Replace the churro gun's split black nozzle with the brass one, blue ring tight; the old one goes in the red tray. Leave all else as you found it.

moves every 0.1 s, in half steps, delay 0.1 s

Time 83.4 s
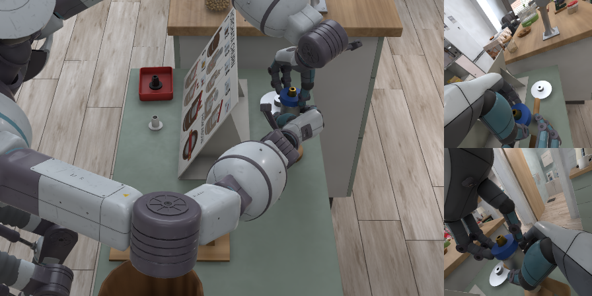C544 R548779566478550584596499526041t524526653i530587654m506588654e480717423 L547762571500600500552500415049t523480653i531410655m506411654e477681615

L504512501
hold
hold
L504512501500516500500e496494503
L506512501500534500500t503447482e491484507
L506510501500548500500e488482516
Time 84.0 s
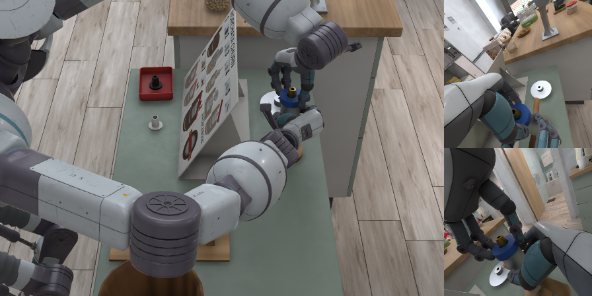C544 R548779566478550584596499526041t524526653i530587654m506588654e480717423 L547762571500600500549500413049t523480653i531410654m506411654e477681614

L506512501498558500500e484480527
L506512501498580500500e476476544
L506510501498600498500e470480569
L506512499498610498500e474516601
L506510499498612498500e473544623
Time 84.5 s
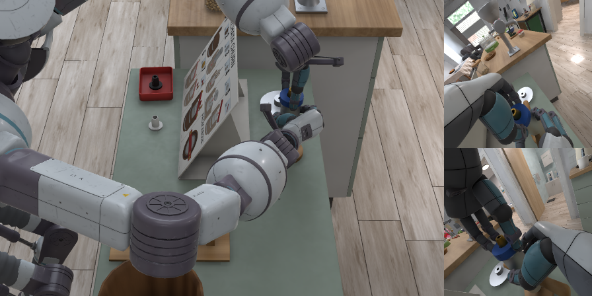C544 R548779566478550584596499526041t524526653i530587654m506588654e480717423 L548762571500600500489500401049t521480653i531411654m506410654e471675623

L506510499498612498500e470562630
L504510499498612498500e462564627
L504508499498612498500e452554618
L504508499498610498500e448544604
L504508499498602498500e452544590
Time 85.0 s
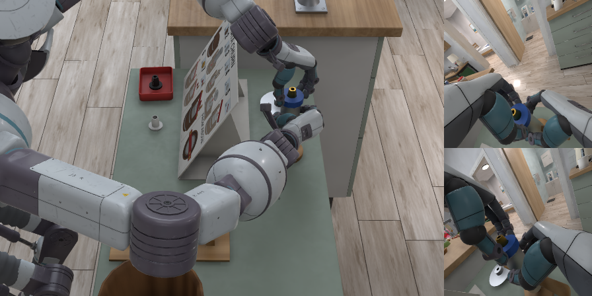C544 R548779566478550584596499526041t524526653i530587654m506588654e480717423 L548763570500600501407500464049t521480653i531411654m506411654e460688657

L504508501496594501500e460542572
L504508501496586501500e468542557
L504506501496580499500e476540544
L504506501498574498500
L504506501498572500500
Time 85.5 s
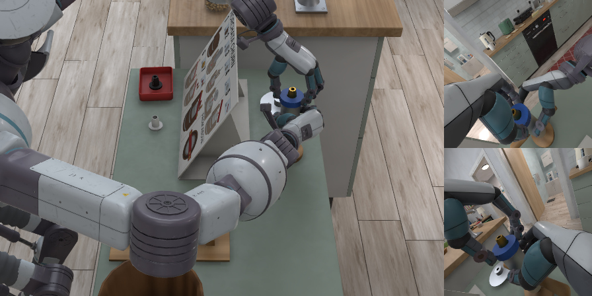C544 R548779566478550584596499526041t524526653i530587654m506588654e480717423 L547763569500600501406500535049t521480653i531411655m506411654e453696669

L504506501498570500500
L504506501498570500500e517576506
L504506501498572500500
L504506501498576500500
L502506500498580500500e536546469
